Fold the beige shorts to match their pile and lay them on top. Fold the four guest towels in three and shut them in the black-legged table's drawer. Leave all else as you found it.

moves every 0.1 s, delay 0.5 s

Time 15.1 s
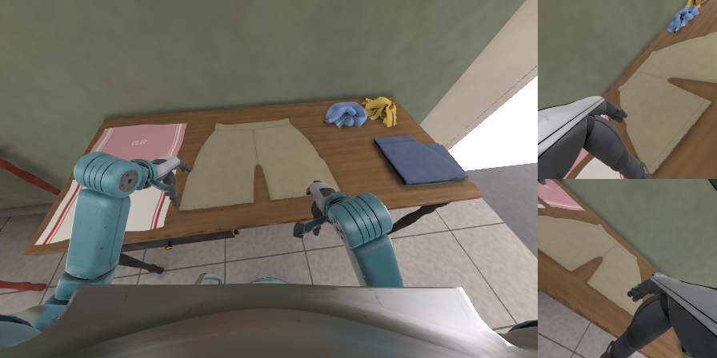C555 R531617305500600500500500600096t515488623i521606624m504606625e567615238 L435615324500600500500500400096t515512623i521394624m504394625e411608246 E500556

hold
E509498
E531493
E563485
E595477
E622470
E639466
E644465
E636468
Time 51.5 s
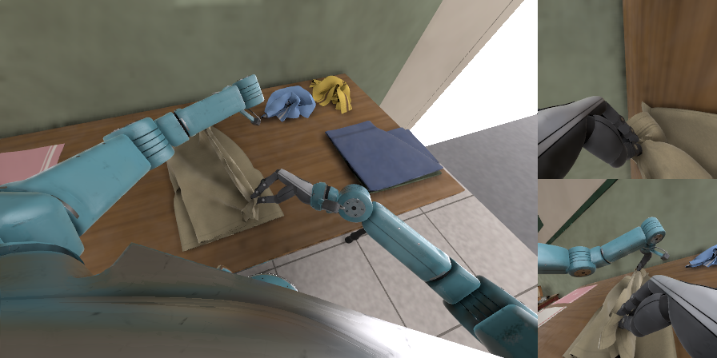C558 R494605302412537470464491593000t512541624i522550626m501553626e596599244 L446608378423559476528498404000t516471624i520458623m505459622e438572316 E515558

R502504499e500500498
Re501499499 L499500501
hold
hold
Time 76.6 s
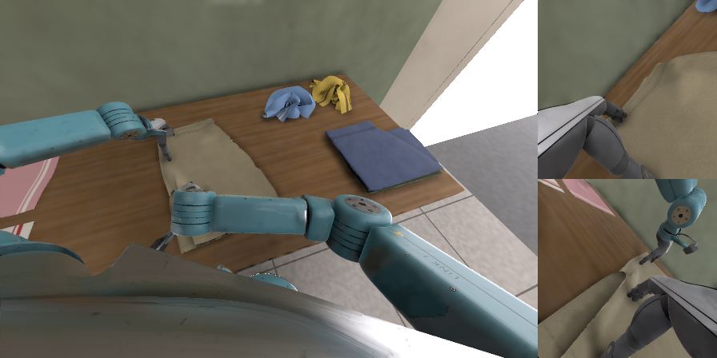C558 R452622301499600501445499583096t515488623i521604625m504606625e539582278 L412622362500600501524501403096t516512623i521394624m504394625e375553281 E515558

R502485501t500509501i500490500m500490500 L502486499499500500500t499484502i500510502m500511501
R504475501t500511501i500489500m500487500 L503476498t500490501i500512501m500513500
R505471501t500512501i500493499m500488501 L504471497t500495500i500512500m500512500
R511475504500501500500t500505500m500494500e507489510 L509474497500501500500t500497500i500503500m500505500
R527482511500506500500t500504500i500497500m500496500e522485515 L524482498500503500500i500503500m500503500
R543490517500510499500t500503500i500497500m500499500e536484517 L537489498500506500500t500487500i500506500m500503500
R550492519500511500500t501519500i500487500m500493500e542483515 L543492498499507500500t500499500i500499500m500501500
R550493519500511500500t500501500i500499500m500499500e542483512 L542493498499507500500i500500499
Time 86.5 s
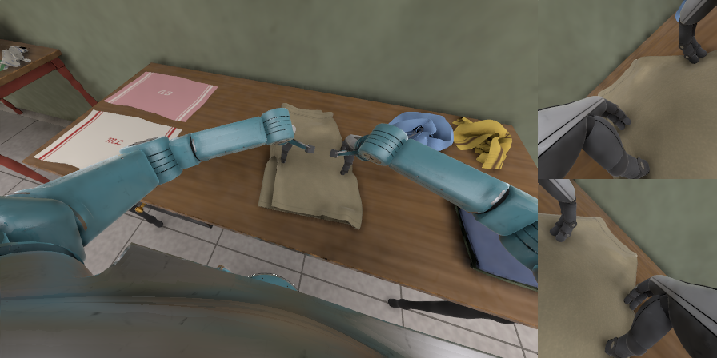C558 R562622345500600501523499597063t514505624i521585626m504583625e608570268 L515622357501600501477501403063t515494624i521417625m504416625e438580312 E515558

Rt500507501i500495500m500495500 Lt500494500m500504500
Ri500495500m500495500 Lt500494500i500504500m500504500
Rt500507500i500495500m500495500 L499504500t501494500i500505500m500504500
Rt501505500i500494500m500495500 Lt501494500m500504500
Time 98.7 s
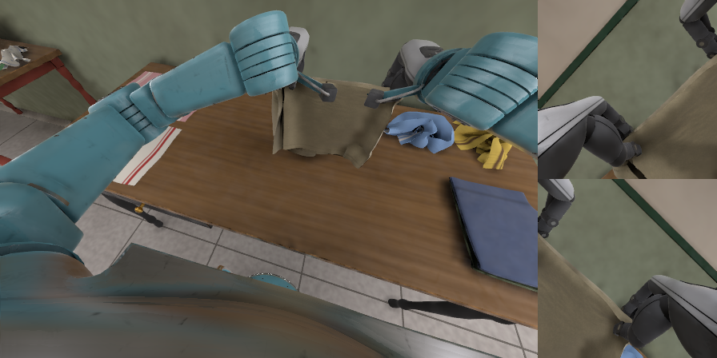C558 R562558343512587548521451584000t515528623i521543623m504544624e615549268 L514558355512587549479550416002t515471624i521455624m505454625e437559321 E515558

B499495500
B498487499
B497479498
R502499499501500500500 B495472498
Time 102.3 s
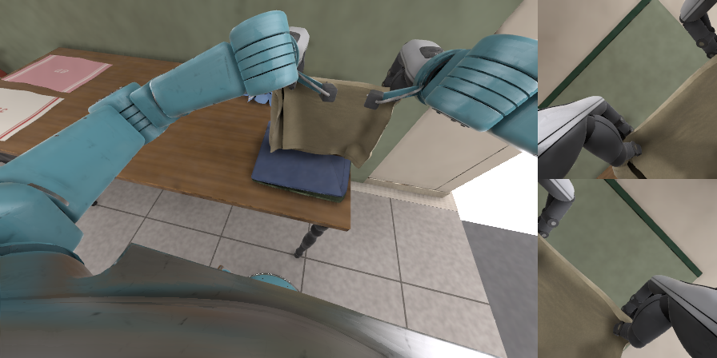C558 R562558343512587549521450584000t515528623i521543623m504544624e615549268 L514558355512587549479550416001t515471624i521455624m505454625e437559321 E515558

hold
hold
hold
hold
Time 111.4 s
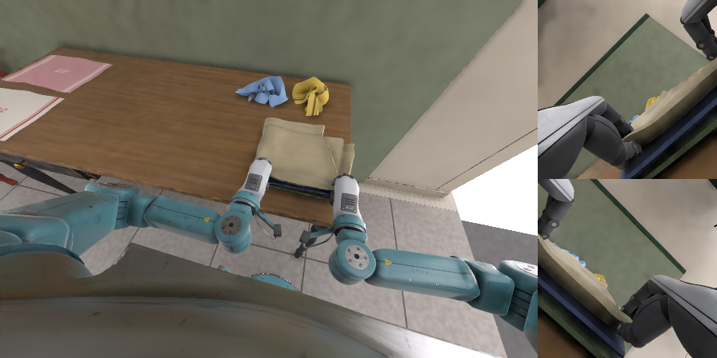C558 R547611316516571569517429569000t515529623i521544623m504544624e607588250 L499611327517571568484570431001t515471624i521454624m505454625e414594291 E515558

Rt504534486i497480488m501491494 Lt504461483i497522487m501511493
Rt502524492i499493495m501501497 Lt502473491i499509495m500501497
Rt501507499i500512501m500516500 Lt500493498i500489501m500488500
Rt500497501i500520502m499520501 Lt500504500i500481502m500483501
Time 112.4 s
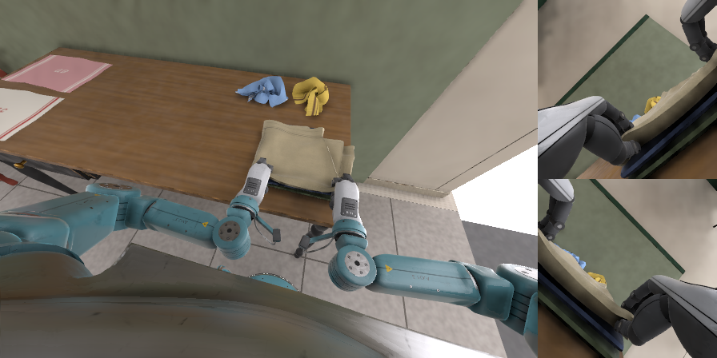C558 R547611314516571569517429569014t516531623i522558625m504561624e607588249 L499611325517571568484570431014t515470624i522441626m504440625e415594292 E515558

Lt500499500i500501500
Ri500499500
hold
hold
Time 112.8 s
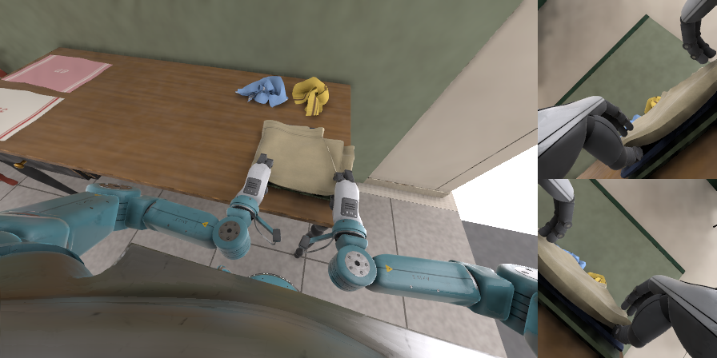C558 R547611314516571569517429569029t515525624i521569625m504569626e607588249 L499611325517571568484570431029t515475624i521431625m504431625e415594292 E515558

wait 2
R498499494e499500501 L498498493
R496497488e498502500 L496497487
R496496485e497504497 L496496485
R496496484e497508490 L496496486
R496496485e496510486 L497497488
R496496486 L498498492
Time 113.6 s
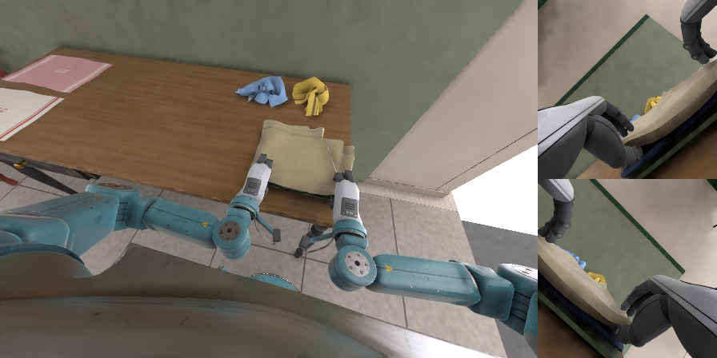C558 R546611313516571569517429569028t515525624i521568625m504568626e607588249 L498611324517571568484570431028t515475624i521432625m504432625e415594291 E515558

R498498492
hold
R500501500
hold
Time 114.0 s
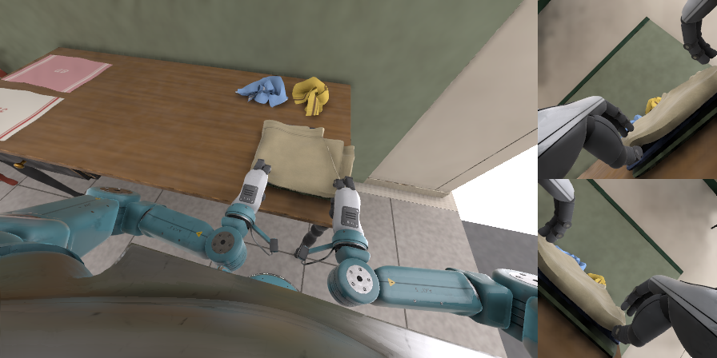C558 R545609307516571569517430569028t515525624i521568625m504568626e606591246 L497609319517571568484570431028t515475624i521432625m504432625e414596289 E515558

hold
R500497500e497505487 L501498500e498504489
R499490500501500500500e492509465 L501490500501500500500e493507467
R500481499e486507450 L500481499e492504450
R500475498e481501448 L499475499e495499446
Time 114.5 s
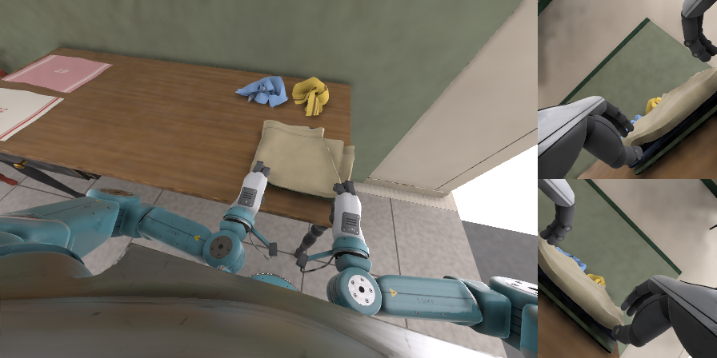C558 R544609305516571569517429569028t515525624i521568625m504568626e605592245 L497609318517571568484570431028t515475624i521432625m504432625e414596289 E515558

R500473499e477498451 L500473500e500496447
R500476501e477494460 L500476500e503492454
R501479500e475492462 L499478500e506490455
R500482500e471492462 L500482500e509489454
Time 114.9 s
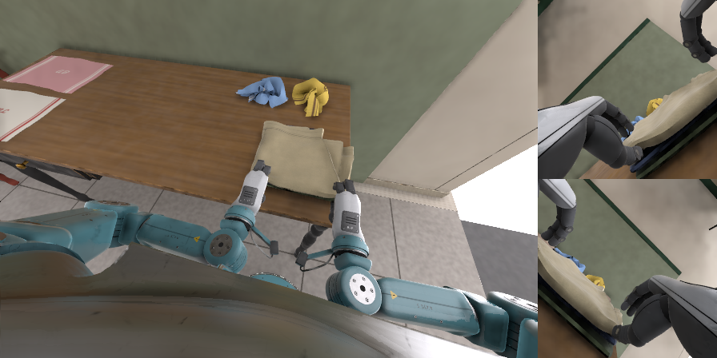C558 R544608306516571569517429569028t515525624i521568625m504568626e603598234 L497608319517571569484571431028t515475624i521432625m504432625e413601279 E515558

R500489500500500500500e468492461 L500489500e511489452
Re473497471 L500497500500500500500e510495462
Le506500481
hold
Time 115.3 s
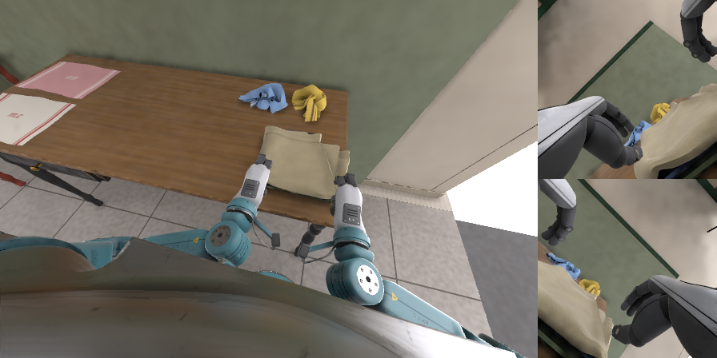C558 R545607310516571569517429569028t515525624i521568625m504568626e594606220 L498607323517571569484571431028t515475624i521432625m504432625e415608262 E515558

hold
hold
R508497514494500501500t500498500i500502500m500502500 L497497516494500501500t500503500i500497500m500497500
R515495530487500503500t500492500i500508500m500508500 L495494533488500503500t500509500i500492500m500492500
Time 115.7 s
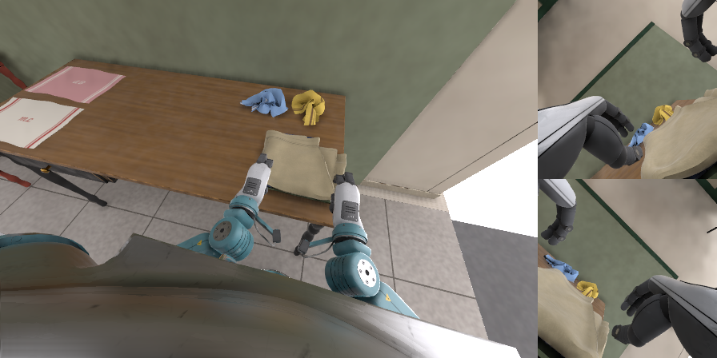C558 R546609312516571569517429569028t515525624i521568625m504568626e585609210 L499610325516571568484570431028t515475624i521432625m504432625e420611249 E515558

R518493538484500504500t500492500i500508500m500508500 L495492540485500504500t500508500i500492500m500492500
R517493537484500504500 L495492539484500504500
R517492536485500504500e505493551 L495492538484500504500e514493548
R517493535485500504500e506489550 L495493537484500504500e514490548
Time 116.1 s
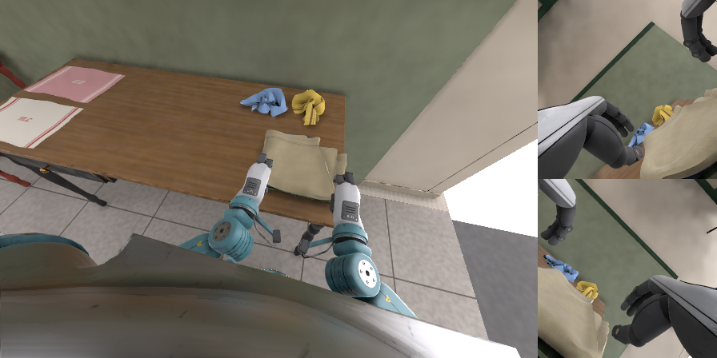C558 R547609314516573567517431571029t515525624i521568625m504569626e585609213 L498609327516573566483568429029t515475624i521431625m504431625e420611252 E515558

R514494529485500504500 L496494533485500504500e515489542
R510495522485500504500 L498494527486500503500e516488535
R508495518486500504500 L499495523486500503500
R508496518486500504500 L499496523485500503500
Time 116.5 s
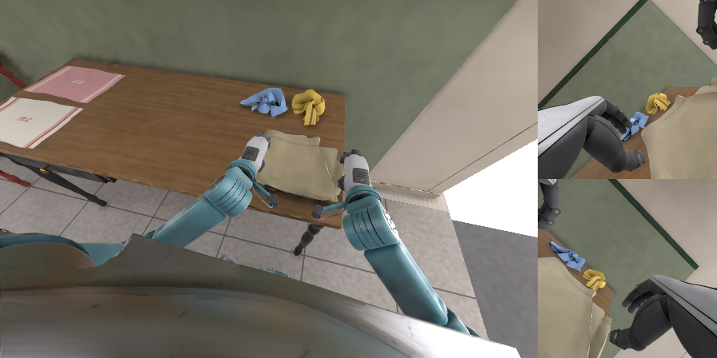C558 R554607328512587549520450584044t515517624i521576625m504576626e586608233 L496607343512587548480550416044t515483624i521423625m504423625e426610270 E515558

R508497519485500503500 L498497524485500504500
R507496519485500503500 L498496525486500504500
R507496519486500504500 L498496524486500503500
R507496517487500504500e501479528 L499496522487500503500
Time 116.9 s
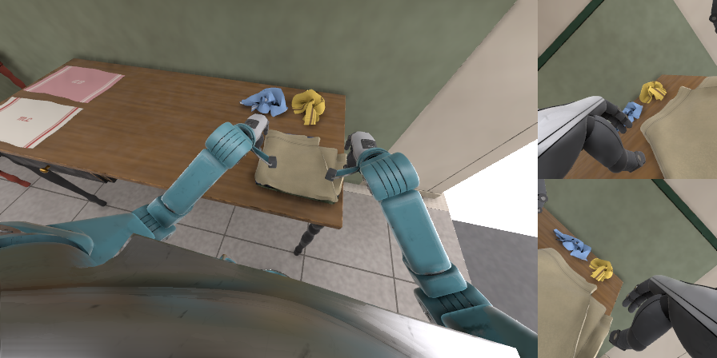C558 R559605338507596529522471593044t515517624i521576625m504577626e586603249 L494605354507595529478530407045t515483624i521423625m504423625e432605285 E515558

R505497511492500502500e504484518 L499497514492500502500
L499499505497500501500
hold
hold
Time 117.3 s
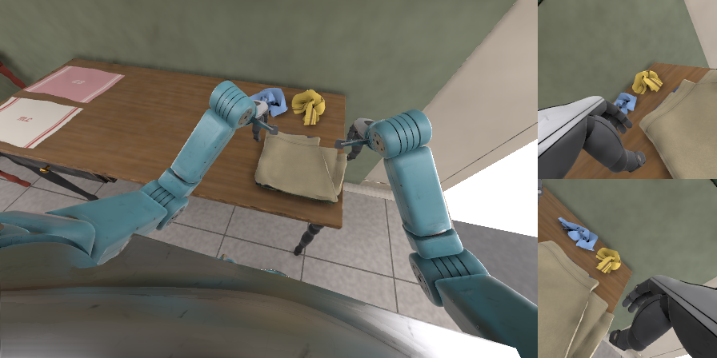C558 R562604345502600507523492597044t515517624i521576625m504577626e584596263 L493604364502600508477508403045t515483624i521423625m504423625e439597298 E515558

hold
B501503500
B504509500
B509518500
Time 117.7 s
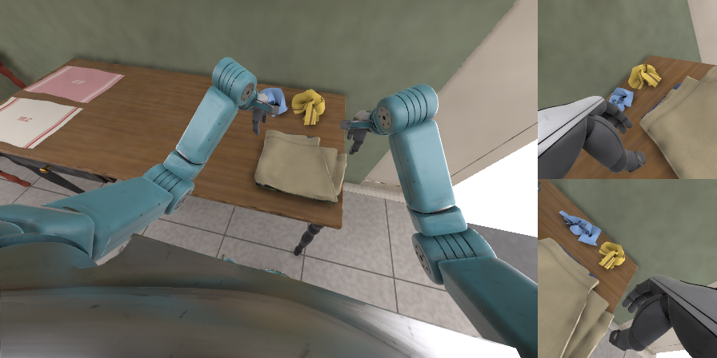C558 R563603348500600500523500597044t515517624i521576625m504577626e585592268 L493603367500600500477500403045t515483624i521423625m504423625e442594302 E515558

B514528501
L499501502 B519537501
B522545501
B525551501
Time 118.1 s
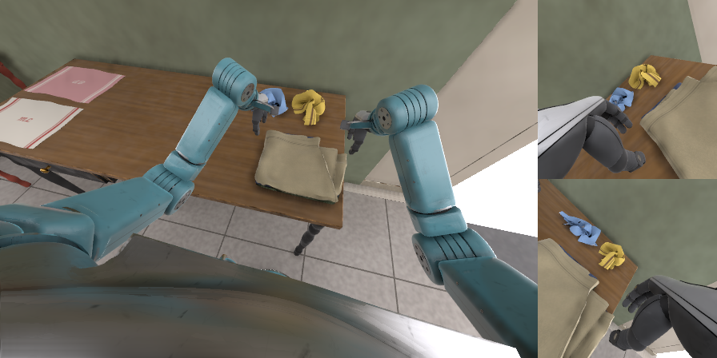C558 R563603348500600500523500597044t515517624i521576625m504577626e584592268 L492603367500600500477500403045t515483624i521423625m504423625e441594302 E515558

B527555501
B529558501
B530559501
B529559501
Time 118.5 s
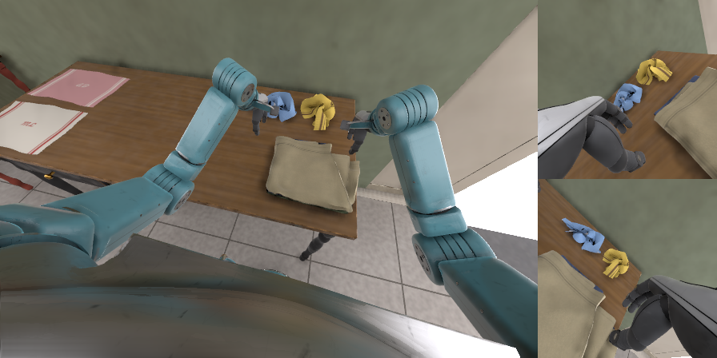C558 R563603348500600500523500597044t515517624i521576625m504577626e584592268 L492603367500600500477500403045t515483624i521423625m504423625e441594302 E515558

B528557501
B526554501
B524549501
B521542501
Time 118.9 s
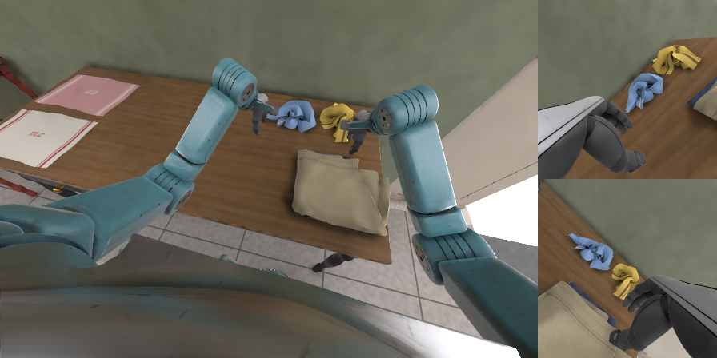C558 R563603348500600500523500597044t515517624i521576625m504577626e585592267 L493603367500600500477500403045t515483624i521423625m504423625e442594302 E515558

B517534501
B513525501
B508516501
B503507500
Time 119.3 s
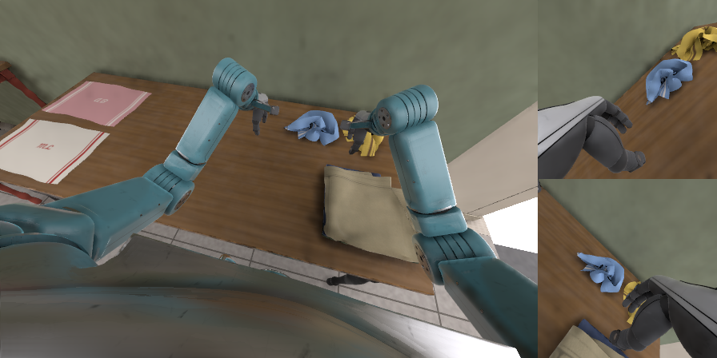C558 R563603348500600500523500597044t515517624i521576625m504577626e585592267 L493603367500600500477500403045t515483624i521423625m504423625e442594302 E515558

hold
hold
hold
hold
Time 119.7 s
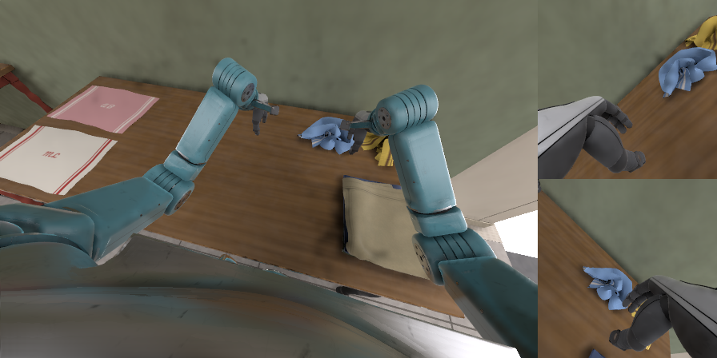C558 R563603347500600500523500597044t515517624i521576625m504577626e585592267 L493603367500600500477500403045t515483624i521423625m504423625e442594301 E515558

hold
hold
R495507512500497500500t500503500i500498500m500497500
R490515525500494500500t500505500i500496500m500495500e501490511
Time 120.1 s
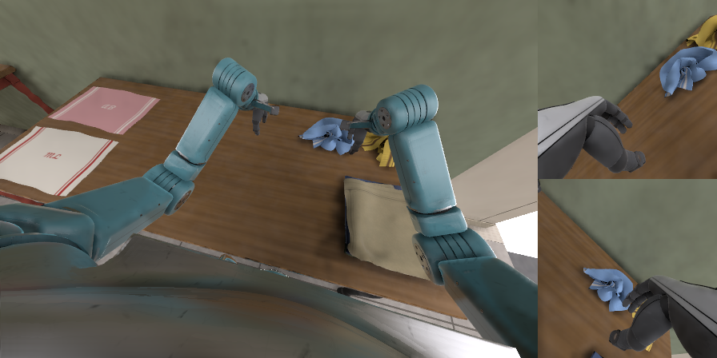C558 R563603348500600500523500597044t515517624i521576625m504577626e584592267 L493603367500600500477500403045t515483624i521423625m504423625e442594302 E515558

R488518531500493500500i500496500e502485514
R490518531501494500500t500505499m500498499e501483515
R488518531501493500500t501513498i500492499m500496499e494486515
R488518531501493500500t500501500i500499500m500499500e488488516
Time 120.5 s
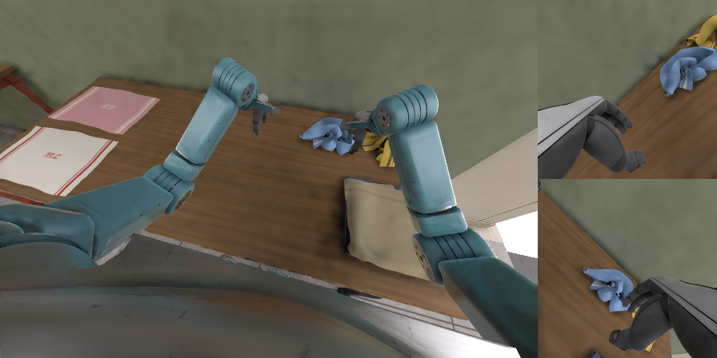C558 R562604349500600500522500598044t515518624i521576625m504576626e584592268 L493603367500600500477500403045t515483624i521423625m504423625e442594302 E515558

R488518531501493501500t500507499i500495500m500497500
R489518531501493501500t499494501i500503501m500501501
R488518531501493500500m500501500
R489518529501494500500t500494501m500502500
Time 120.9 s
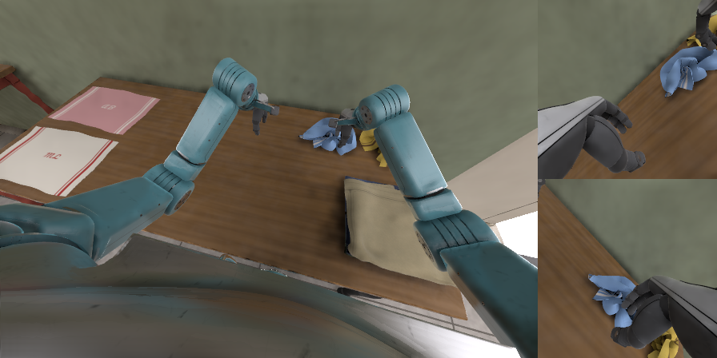C558 R557612362501600500512500599031t515525624i521571625m504571625e583585275 L493603367500600500477500403045t515483624i521423625m504423625e442594302 E515558

R493519520501496500500
R498520510
R500521505
R500520504e495495503
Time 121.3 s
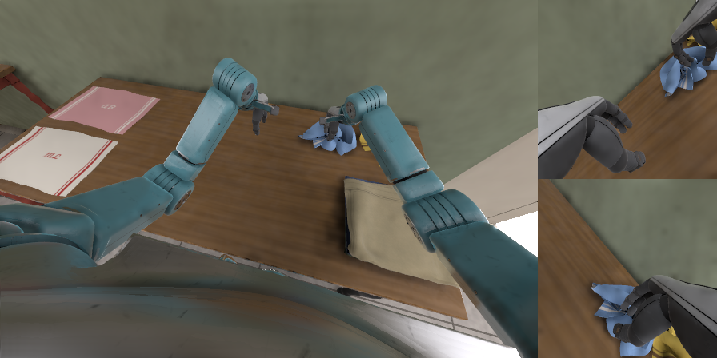C558 R552619375500600500502500600030t515525624i521570626m504570625e575579282 L493603367500600500477500403045t515483624i521423625m504423625e442594302 E515558

R500512503
hold
hold
hold
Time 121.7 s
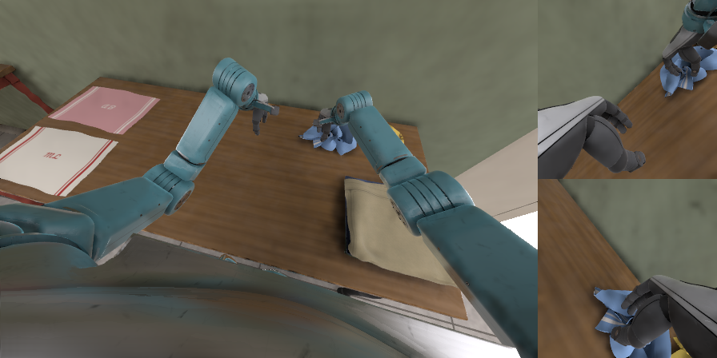C558 R550628381500600501498499600034t515523624i521571626m504571625e568575286 L493603367500600500477500403045t515483624i521423625m504423625e442594302 E515558

hold
R499506499
R499510499
R499513499
R499512499e499499500
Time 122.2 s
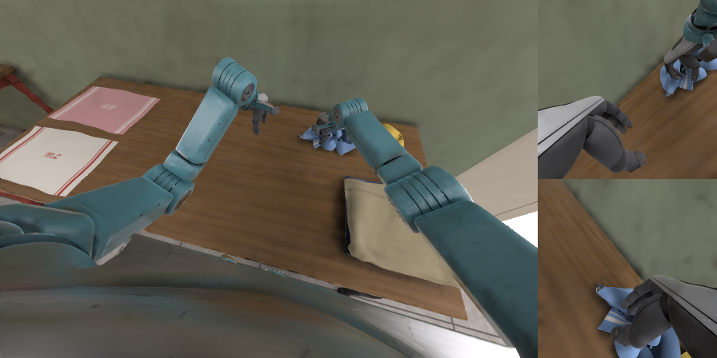C558 R550630382500600501498499600034t515523625i521571626m504571625e567573287 L493603367500600500477500403045t515483624i521423625m504423625e442594302 E515558

R498512498e500499500
R500511499e498499500
R499507499e497499500
hold
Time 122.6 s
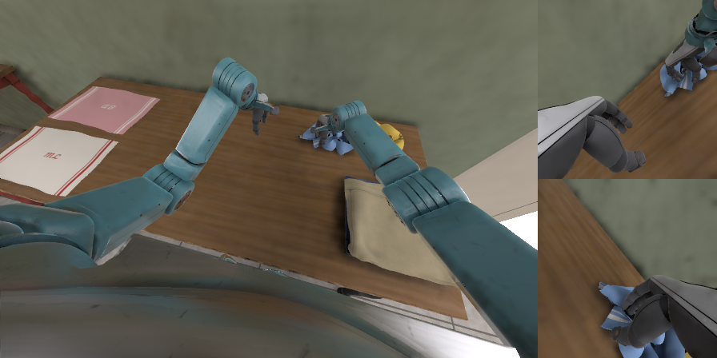C558 R550634381500600501498499600034t515523625i521571626m504571625e566574287 L493603367500600500477500403045t515483624i521423625m504423625e442594302 E515558

R500500500
hold
hold
hold
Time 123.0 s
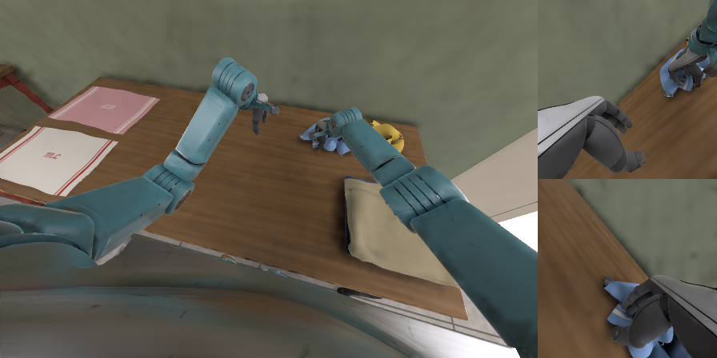C558 R549638381500600501498499600034t515523625i521571626m504571625e565573287 L493603367500600500477500403045t515483624i521423625m504423625e442594302 E515558

R500501500
R500503500
R500503500
R500503500
R500503500
R500503500
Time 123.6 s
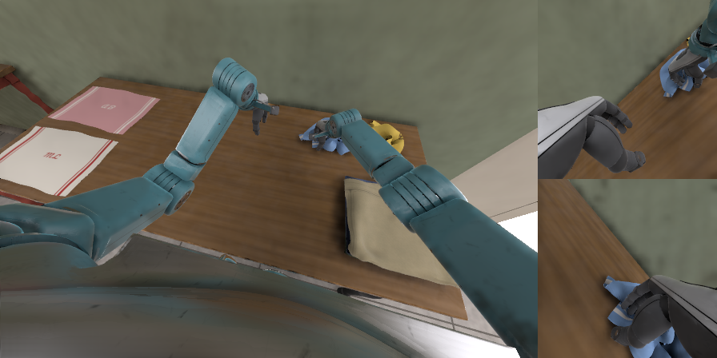C558 R549638381500600501498499600034t515523625i521571626m504571625e565573287 L493603367500600500477500403045t515483624i521423625m504423625e442594302 E515558

R500503500
R500503500500500500500
Rm500501501
R500503499
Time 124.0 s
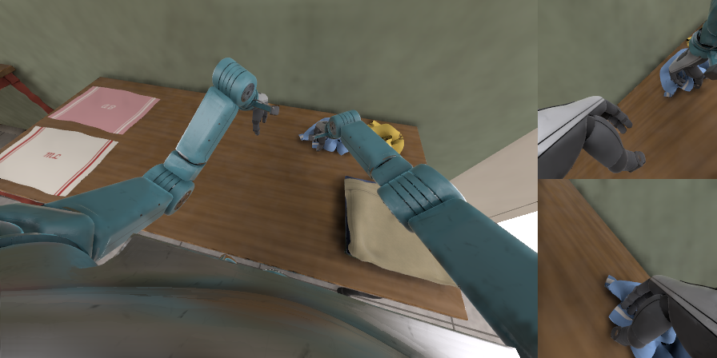C558 R549640381500600501498499600034t515523625i521571626m504571625e564573287 L493603367500600500477500403045t515483624i521423625m504423625e442594302 E515558

hold
hold
Rm500502502
Rm500503502
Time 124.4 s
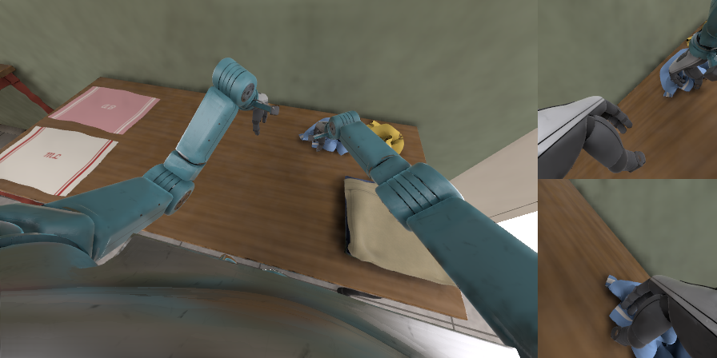C558 R549640381500600502498498600033t515522625i521571626m504570625e563573288 L493603367500600500477500403045t515483624i521423625m504423625e442594302 E515558

hold
R500504499
hold
Rm500504502
Rt500502500i500498500m500501501
Rt500506500i500494500m500496501
Rm500496500
R500503498t500505500i500494500m500495500
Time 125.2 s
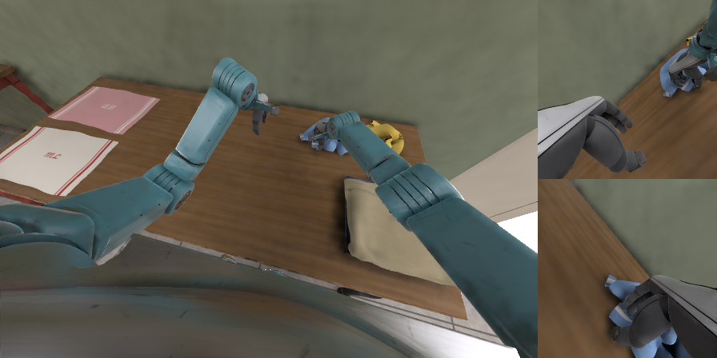C558 R549640381500600502498498600033t515522625i521571626m504570625e563572288 L493603367500600500477500403045t515483624i521423625m504423625e442594302 E515558

Rt500505500i500494500m500495500
Rt500505500i500494500
R501504498t500504500i500494500m500496501
Rt500505500i500493500m500496501
Rt500505500i500493500m500496501
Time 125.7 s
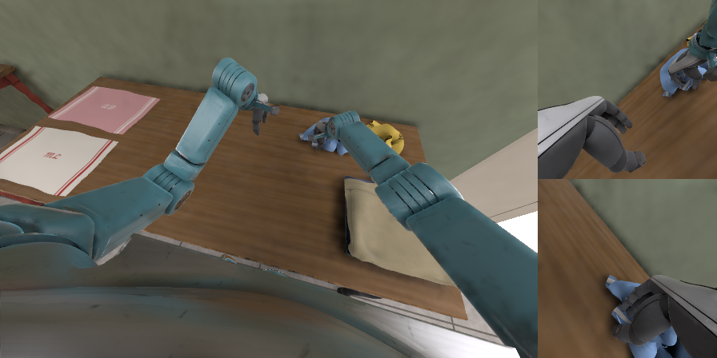C558 R549640381500600502498498600023t515528625i521565626m504566625e563573288 L493603367500600500477500403045t515483624i521423625m504423625e442594302 E515558

Rt500505500i500493499m500495500
Rt500506500i500492499m500497500
Rt500507500i500493499m500501500
Rt500508499m500502500
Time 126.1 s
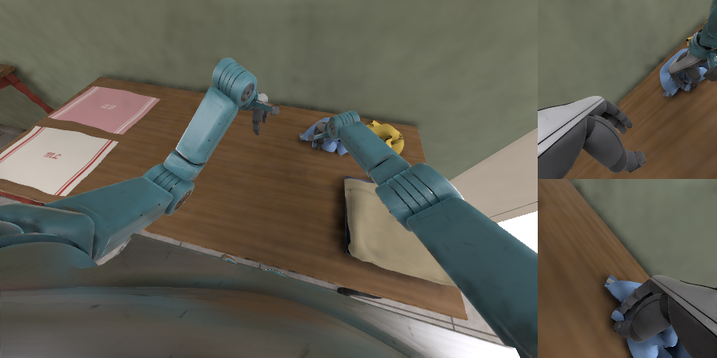C558 R549640381500600502498498600011t515533625i521558626m504560625e563573288 L493603367500600500477500403045t515483624i521423625m504423625e442594302 E515558

Rt500510498m500499500
Rt502522491i498487494m500493498
R501503499t504535483i497478489m501489496
Rt505540477i496473485m501488494
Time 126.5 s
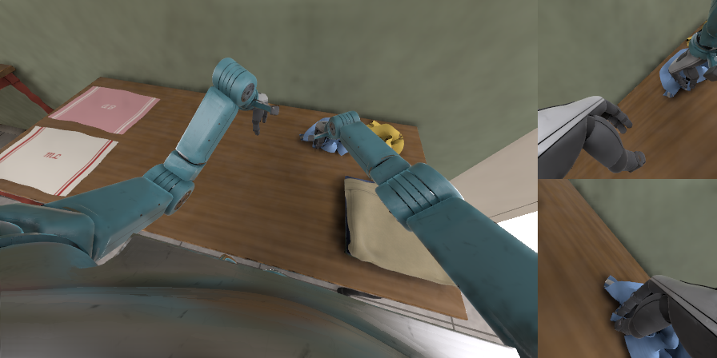C558 R549640381500600502498498600003t515536626i522551626m504557625e563573288 L493603367500600500477500403045t515483624i521423625m504423625e442594302 E515558

R500503499t505539478
hold
Rm500491496
R500504500
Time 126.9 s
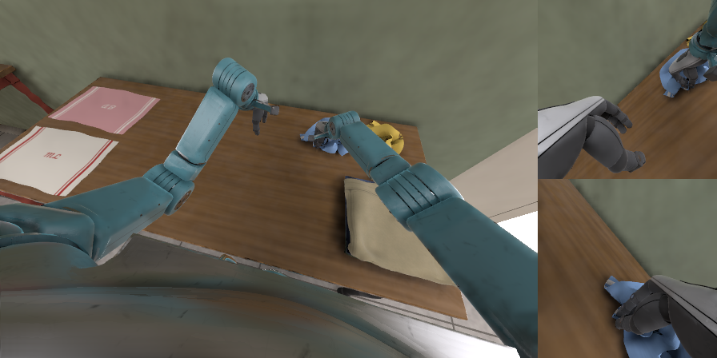C558 R549640381500600501498499600000t515540625i522550626m504554624e564573288 L493603367500600500477500403045t515483624i521423625m504423625e442594302 E515558

hold
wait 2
R500503499
hold
hold
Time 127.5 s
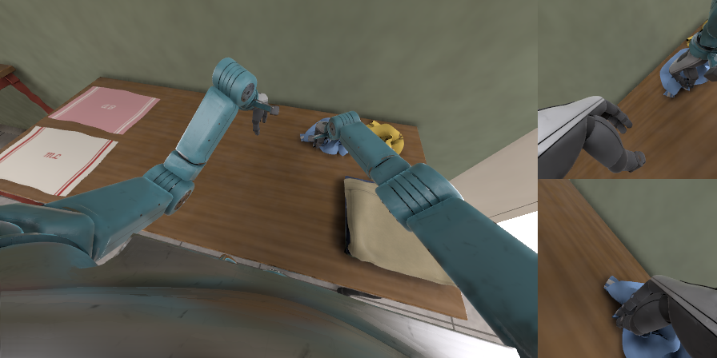C558 R549640381500600502498498600000t515541625i521550626m505553623e563572288 L493603367500600500477500403045t515483624i521423625m504423625e442594302 E515558

hold
R500504499
hold
hold
hold
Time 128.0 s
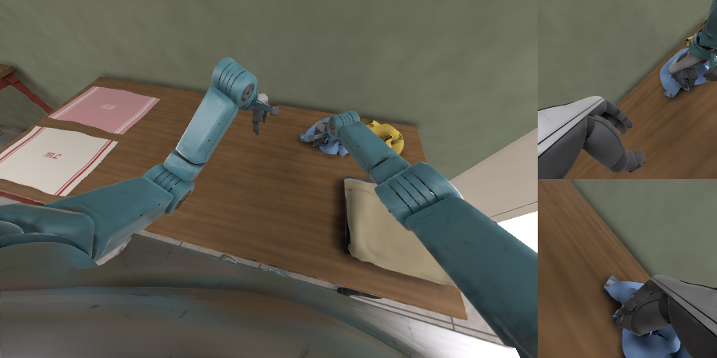C558 R549640381500600502498498600000t515541625i521550626m505553623e563572288 L493603367500600500477500403045t515483624i521423625m504423625e442594302 E515558

R500497498
R500493494
R501489493
R500488493
R499487495
R500488493
R503489488500501500500
R506490483499502500500
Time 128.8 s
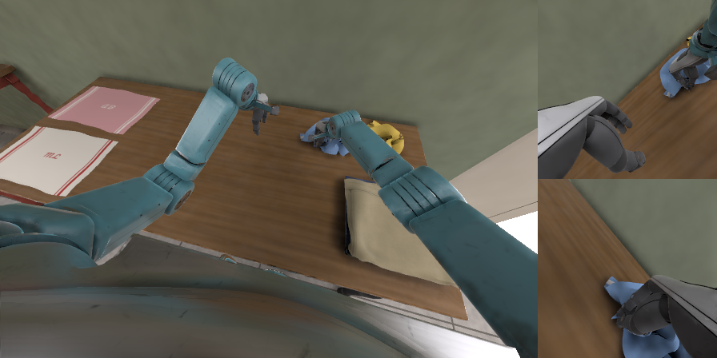C558 R549638379500600501498499600000t515541624i522550626m505553623e568576285 L493603367500600500477500403045t515483624i521423625m504423625e442594302 E515558

R508491480499503500500
R508491480499503500500
R508492479499503500500
R508492480499503500500
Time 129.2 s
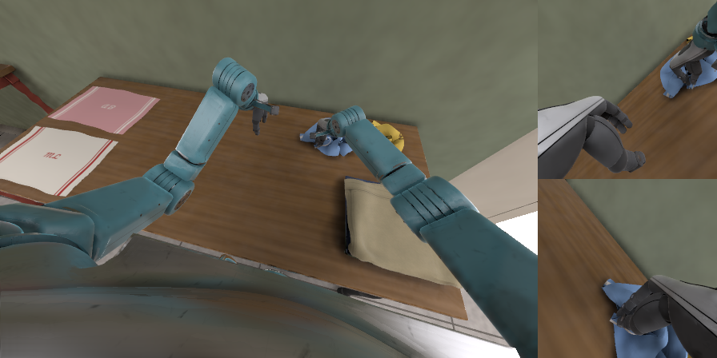C558 R549633377500600502498498600000t514542624i522550626m505553623e575579282 L493603367500600500477500403045t515483624i521423625m504423625e442594302 E515558

R508492480499503500500
R507492481499503500500
R504495488
hold
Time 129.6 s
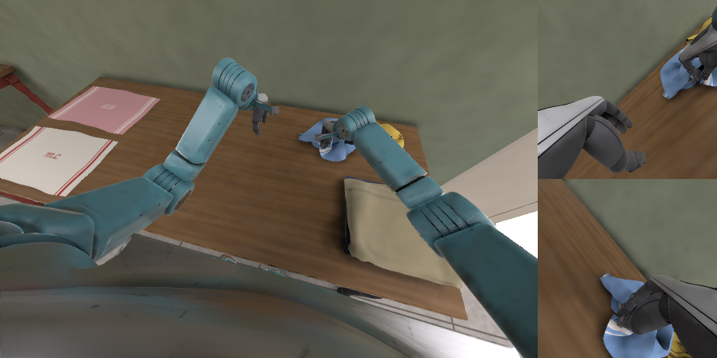C558 R553629368500600501503499600000t515542624i522550626m505553623e583583276 L493603367500600500477500403045t515483624i521423625m504423625e442594302 E515558

R500500500
hold
hold
hold
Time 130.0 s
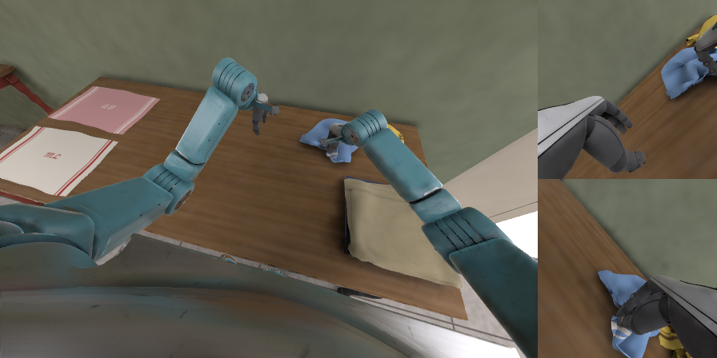C558 R556625360500600500507500600000t515542624i522550626m505553623e589585272 L493603367500600500477500403045t515483624i521423625m504423625e442594302 E515558

hold
hold
hold
hold
